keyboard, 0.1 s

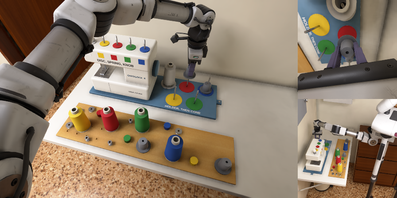R 174 473 566, 1 100 0, 14 0 99, 32. Base. Camera 588, -1 76 65, 100 1 0

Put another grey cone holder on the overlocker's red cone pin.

> f9 x5
